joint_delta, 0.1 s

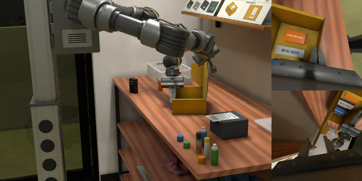R joints 70 39 -86 96 -21 5 31, 616 -58 1041, 33 85 -42, -82 4 -57, 45. L joints 74 22 -114 87 -36 6 -129, 479 57 821, -11 -49 -87, -98 22 0, 3. Torso joints 817. Base. Camera 69 -1836 1406, 12 96 -26, 99 -13 -3

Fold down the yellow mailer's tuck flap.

R496471492483508486462500 L499500500499500501500497 B500500500
